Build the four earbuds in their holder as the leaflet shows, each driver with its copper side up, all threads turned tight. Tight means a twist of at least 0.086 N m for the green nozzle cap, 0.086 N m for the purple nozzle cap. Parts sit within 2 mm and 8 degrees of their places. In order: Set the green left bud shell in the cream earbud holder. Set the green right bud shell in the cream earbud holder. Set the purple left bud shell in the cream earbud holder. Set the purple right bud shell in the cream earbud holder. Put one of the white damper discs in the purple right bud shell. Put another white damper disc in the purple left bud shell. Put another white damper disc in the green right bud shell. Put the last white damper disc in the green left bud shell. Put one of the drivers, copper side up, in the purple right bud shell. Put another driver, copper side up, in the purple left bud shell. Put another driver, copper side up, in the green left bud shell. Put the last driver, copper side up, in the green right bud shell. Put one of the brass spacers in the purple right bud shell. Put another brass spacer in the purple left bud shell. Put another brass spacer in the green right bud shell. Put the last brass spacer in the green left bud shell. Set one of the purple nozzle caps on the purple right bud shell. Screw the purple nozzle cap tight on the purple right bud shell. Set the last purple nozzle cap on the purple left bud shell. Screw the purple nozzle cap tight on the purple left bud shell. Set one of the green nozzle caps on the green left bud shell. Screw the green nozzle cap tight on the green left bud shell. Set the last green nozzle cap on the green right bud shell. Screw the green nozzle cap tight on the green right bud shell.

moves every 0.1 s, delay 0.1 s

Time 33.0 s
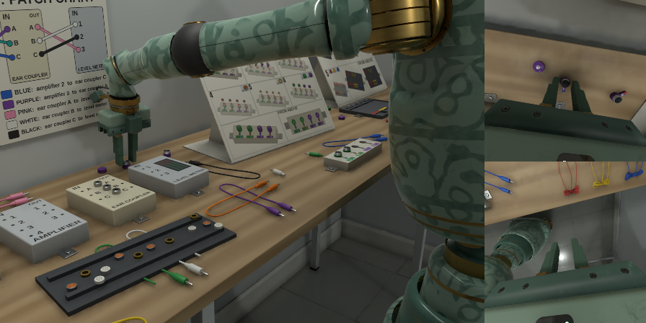C521 R652556570500600500563500578025e716514539 L431596512492599507569500572025e481525454

hold
hold
L501499499500500500493
hold
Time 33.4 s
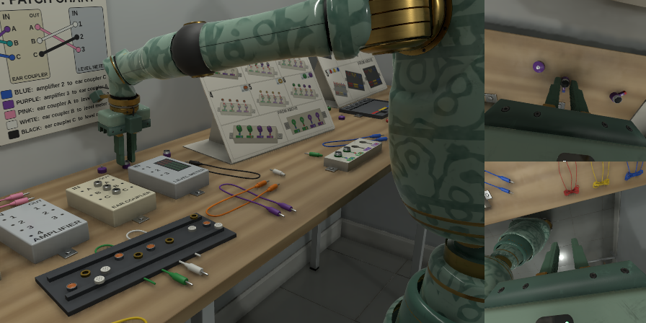C521 R652556570500600500563500578025e716514539 L431596512492599507569500572016e481525454

L500500500
hold
L500500500500500500495
hold
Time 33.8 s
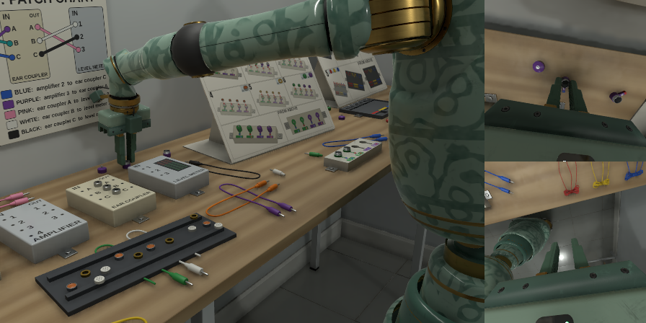C521 R652556570500600500563500578025e716514539 L431596512492599507569500572016e481525454

hold
L500487499
L501473500
L508464500e492478484
L517462499e491476477
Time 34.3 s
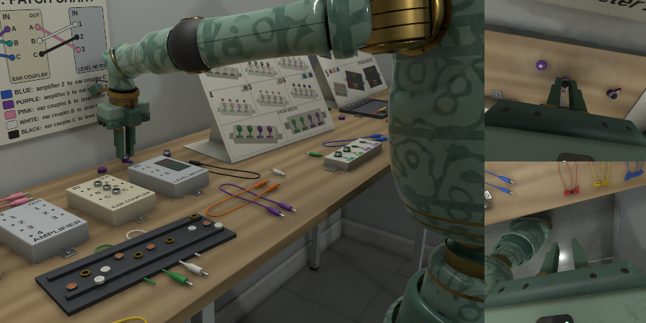C521 R651556570500600500563500578025e716514539 L431591512492599507569500572016e480522452

L532470499e491480473
L546481498500500499500
L553490498
L555495498
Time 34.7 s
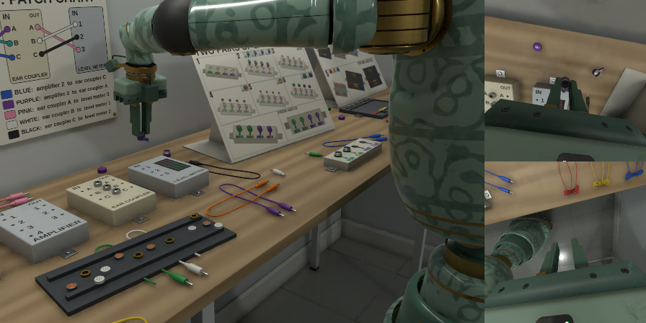C521 R652556570500600500563500578025e716514539 L444578511491599508569500572016e476514440

L556498499
L555500500
L555500502
L556500504
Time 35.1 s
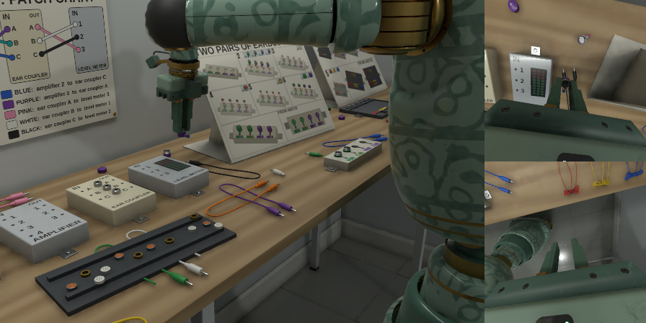C521 R652556570500600500563500578025e716514539 L468577510492599508569500572016e475511434

L556500506
L555500508
L555500510
L555500511
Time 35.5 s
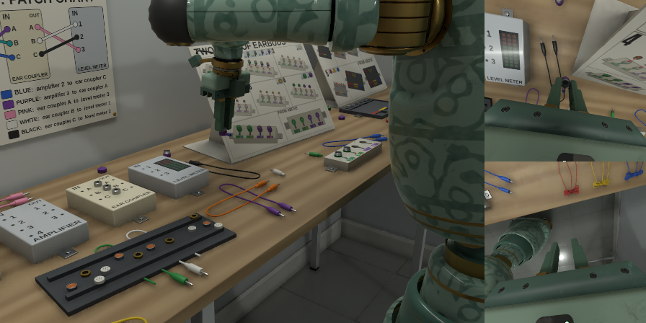C521 R652556570500600500563500578025e716514539 L492577512492599507569500572016e476510440

L554500512
L554500512
L553499513
L553499514
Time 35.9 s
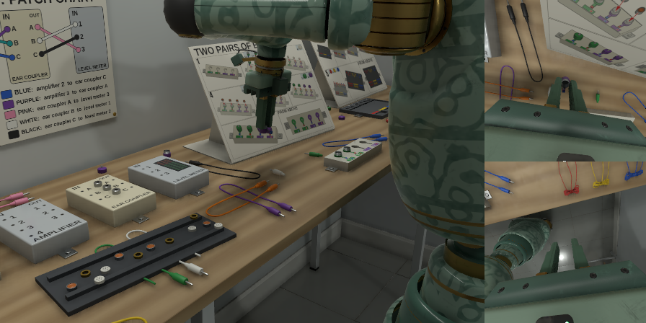C521 R652556570500600500563500578025e716514539 L519577518492599507569501572016e482508459

L553499515501501500500
L552499515
L552500515
L552501515
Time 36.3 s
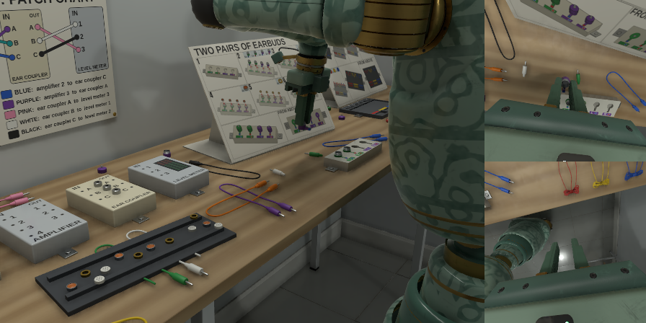C521 R652556570500600500563500578025e716514539 L539577523492599507569501572016e490506473

L552503515
L550507515
L541515512
L530522508
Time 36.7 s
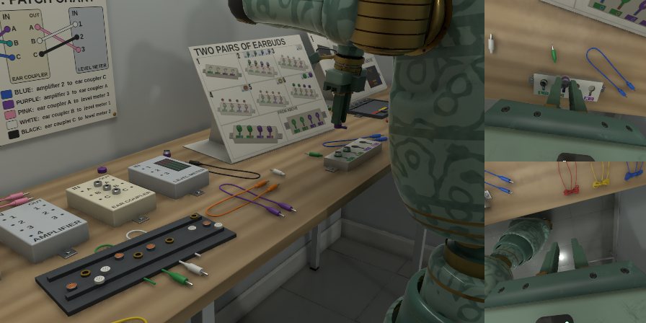C521 R652556570500600500563500578025e716514539 L564580530492599507569501572016e510507491

L516524504
L505522502
L500514500
hold
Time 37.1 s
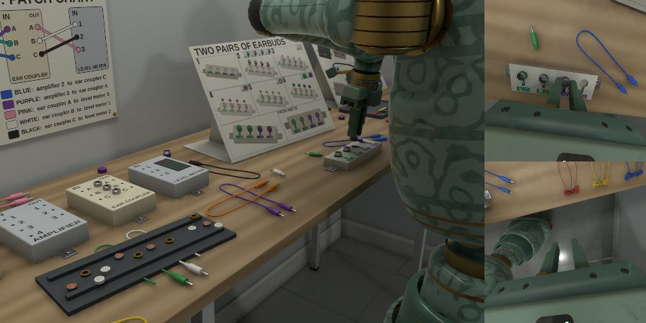C521 R652556570500600500563500578025e716514539 L570588532492599507569500572016e514513494

hold
hold
hold
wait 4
L501500499498500498500
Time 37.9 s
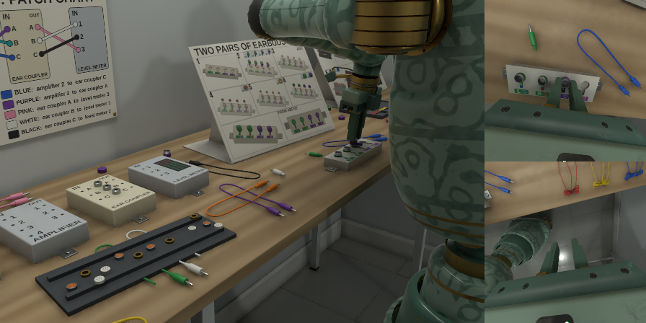C521 R652556570500600500563500578025e716514539 L570590532492599507569500572016e514514494

L502500498497500495500
L502500497496500494500
L502501497496501495500
hold
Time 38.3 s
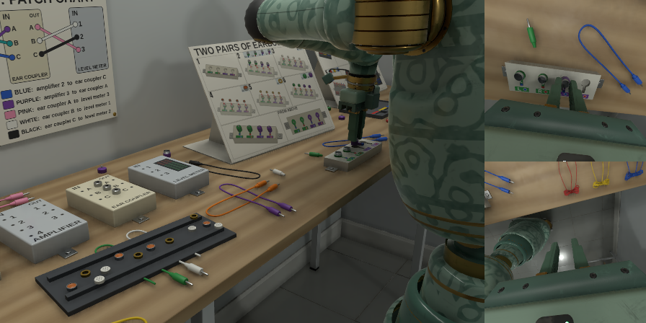C521 R652556570500600500563500578025e716514539 L571590531499600502570499572016e512515493

L500501500499500499500
L500502500
L500502499
L500501499502500502500
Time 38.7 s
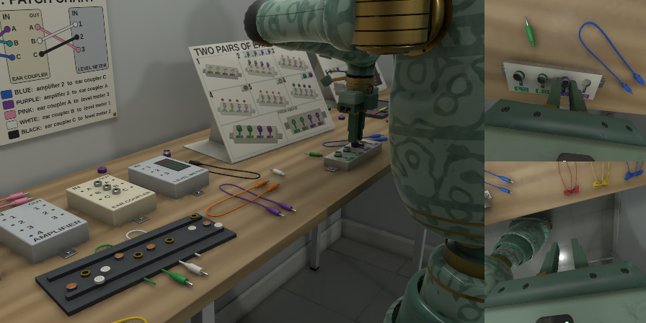C521 R652556570500600500563500578025e716514539 L571591531501600501570499572016e512517492

L500501500503500503500
L501501500504500505500
L501501499505500506500
L500502500504500504500
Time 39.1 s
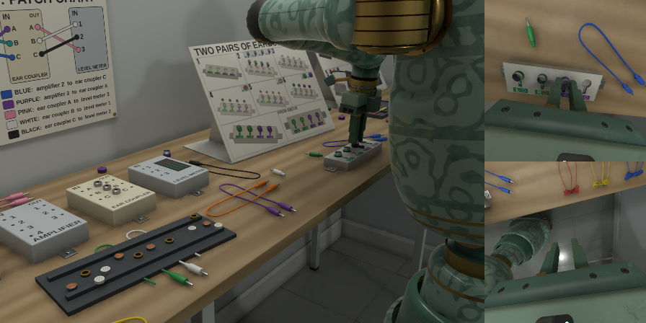C521 R652556570500600500563500578025e716514539 L571591531495600505570500572016e513516493

L500503500
hold
hold
hold
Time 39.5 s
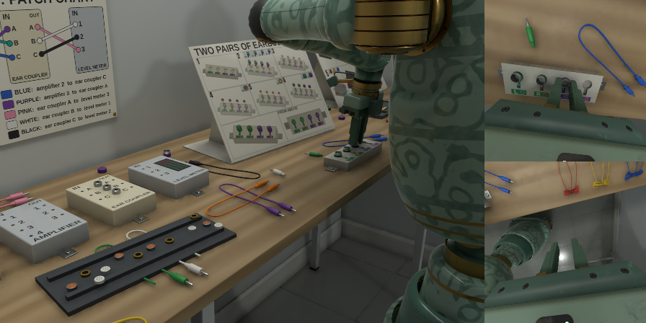C521 R652556570500600500563500578025e716514539 L571592531493599508570499572016e514516494

hold
hold
L500500500500500500510
L500500500500500500509
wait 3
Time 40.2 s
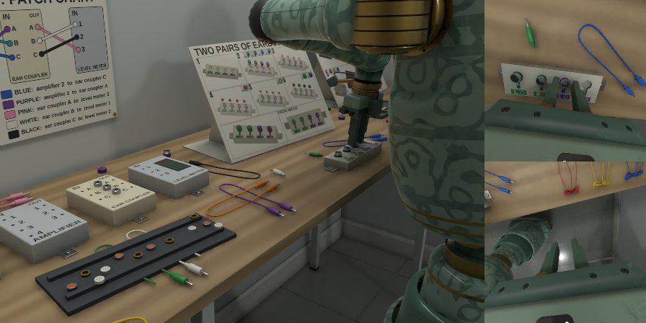C521 R652556570500600500563500578025e716514539 L571593531493599508570500572025e514516494

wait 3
L499487499500498500505
L495475498500494500500
L482472493499489500500
L468475488499485499500e474480482
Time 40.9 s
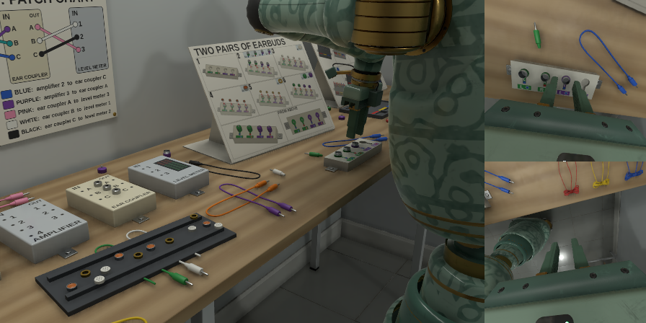C521 R652556570499600500563500578025e716514539 L569586530492599507565500576030e513511494

L457483485499482499500e466486474
L450492483499481499500
L447497482499480499500
L447499481499480499500
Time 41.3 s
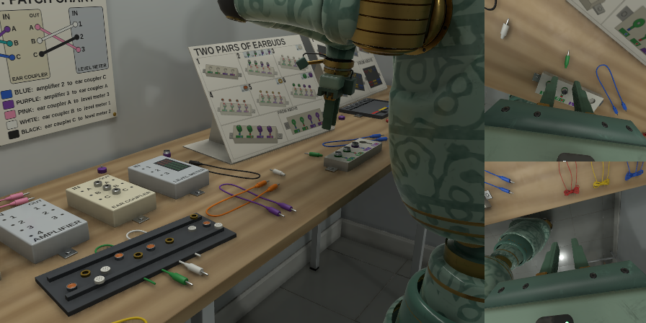C521 R652556570499600500563500578025e716514539 L550579524493600504543499590030e500504483

L447500481499480500500
L448500481499481500500
L448500481499481499500
L448500481499480499500
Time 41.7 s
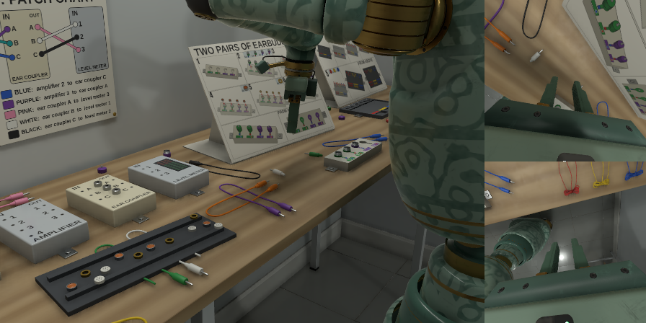C521 R652556570499600500563500578025e716514539 L527579516493600501514500599030e486502466

L447500481500480500500
L447500482500481500500
L448500483500481499500
L448500483500480499500
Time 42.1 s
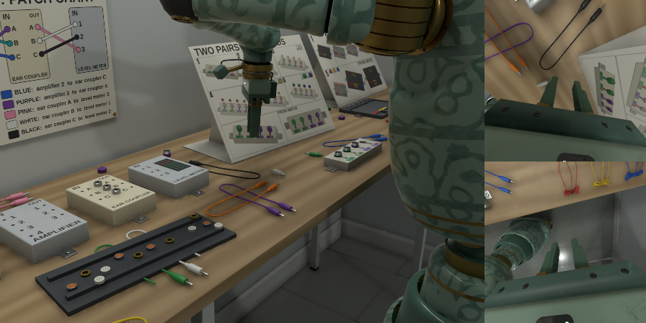C521 R652556570499600500563500578025e716514539 L503579509495600500484500599030e478502448

L447500484500480500500
L447500485500481500500
L447500488500481500500
L446500491500481500500
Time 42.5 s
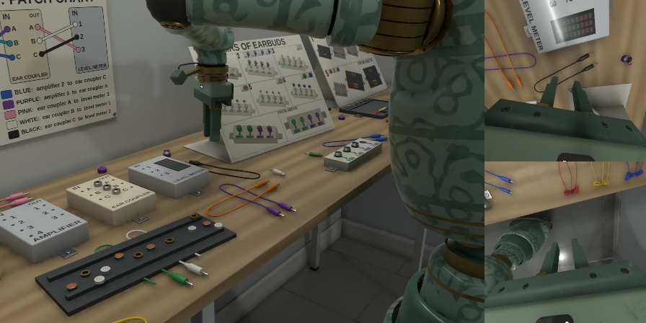C521 R652556570499600500563500578025e716514539 L480579503497600499456500590030e475503435

L446499497500481500500
L449499505500481500500
L459500522501481500500
L472500538501480500500
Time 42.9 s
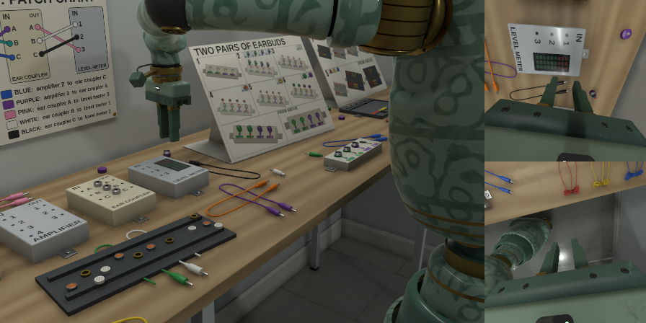C521 R651556570500600500563500578025e716514539 L457579504499600498431501573030e475505435

L487503549501480501500
L498508552501482501500
L503517544501484501500
L504524532501486501500
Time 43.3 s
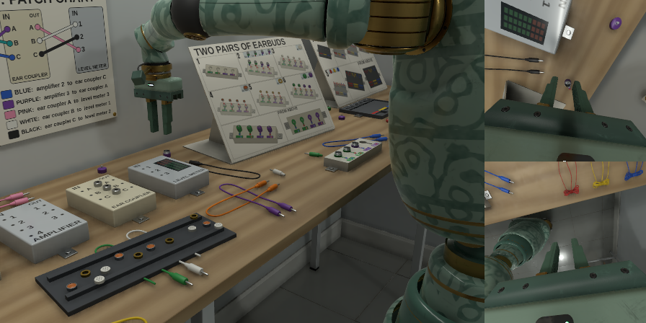C521 R652556570500600500563500578025e716514539 L452582524501600499413501550030e481510458

L503526518501490501500
L502523507
L501514503501499501500
hold
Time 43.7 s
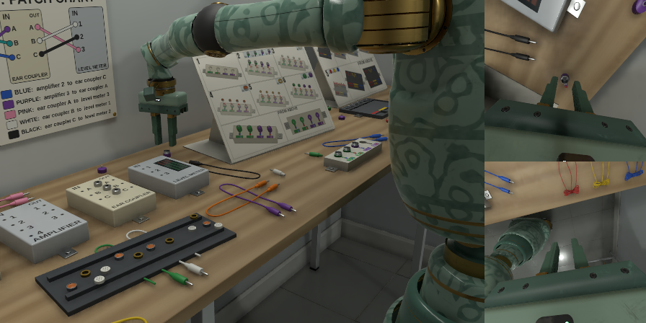C521 R651556570500600500563500578025e716514539 L452592530501600499408501539030e489519470

hold
L501500500
hold
hold
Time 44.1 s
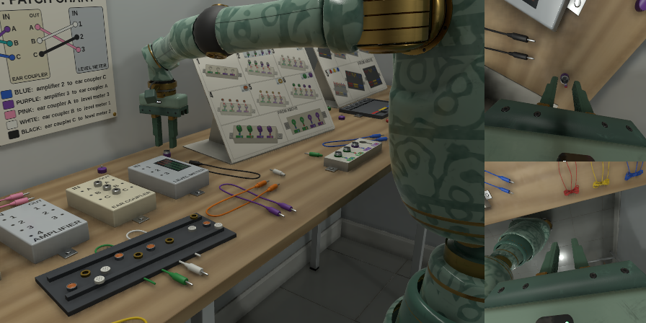C521 R652556570500600500563500578025e716514539 L453593530500600500408500539030e489519471

hold
L501503499500500500495
L502507499
L501509499
L500508500
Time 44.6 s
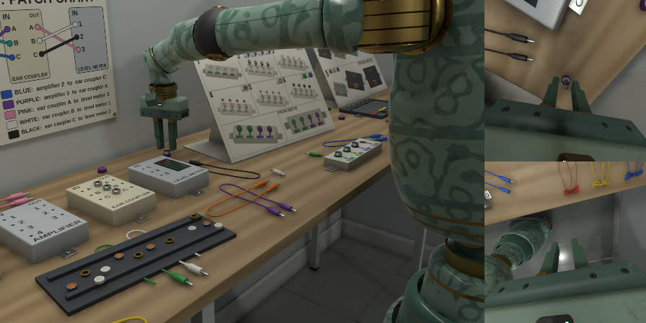C521 R652556570500600500563500578025e716514539 L453595530500600500408500539025e489520470

hold
L500501499
hold
L500499499500500500494
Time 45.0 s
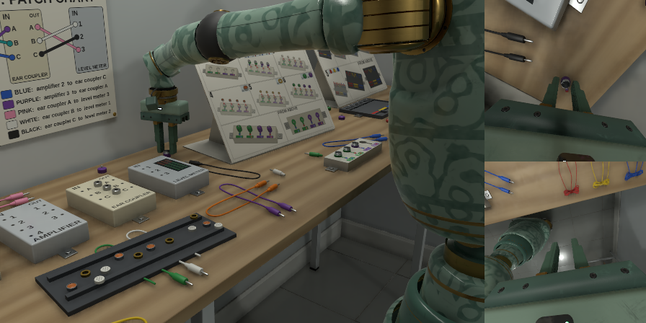C521 R652556570500600500563500578025e716514539 L453597530500600500408500539025e490522471

hold
hold
hold
L500500500500500500493
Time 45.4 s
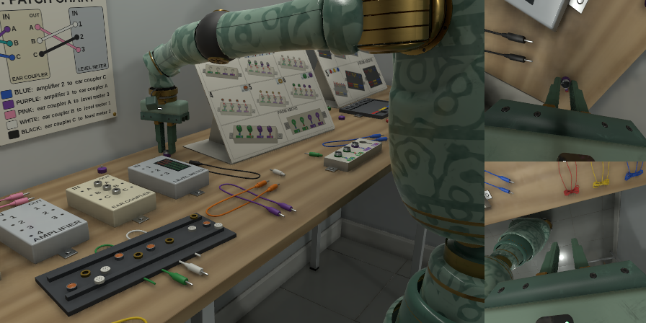C521 R652556570500600500563500578025e716514539 L453597530500600500408500539019e490522471

hold
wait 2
L501500500500500500495
hold
L500500499
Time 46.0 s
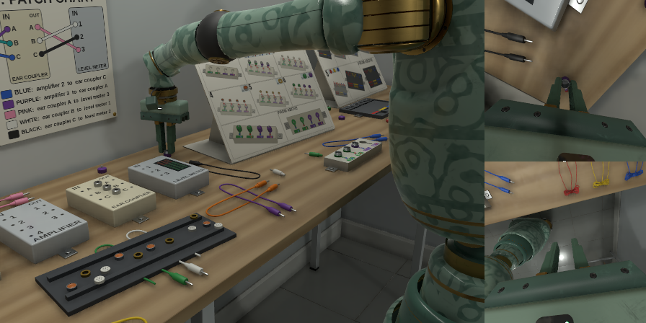C521 R652556570500600500563500578025e716514539 L453597530500600500408500539016e490522471

hold
hold
L500488500500502500500
L500475499500505500500
L499464495500510500500
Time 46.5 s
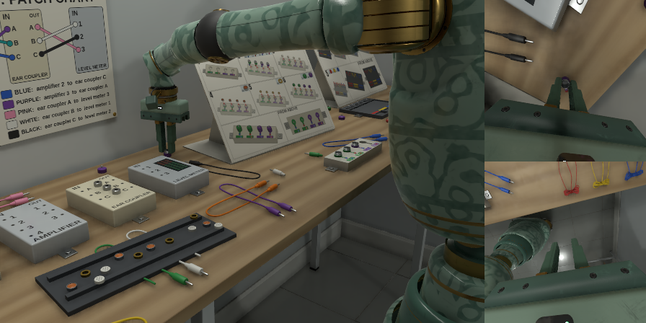C521 R652556570500600500563500578025e716514539 L453595530500600500408500540016e489521470

L497461487500515500500
L492467472500518499500e481475465
L489477459500519499500
L493488452500519499500
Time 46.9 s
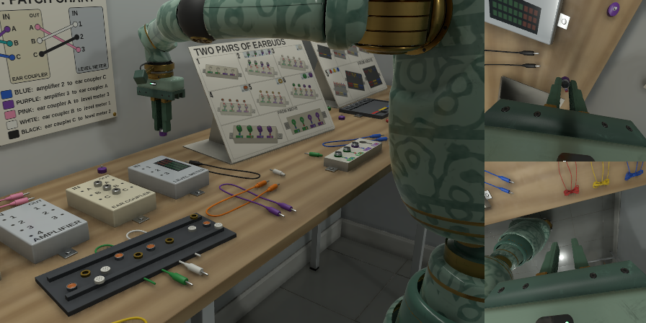C521 R652556570499600500563500578025e716514539 L451580524499600500419499558016e482510460

L502496453499519499500
L523499468499520499500
L542499486499520499500
L552500499499519499500
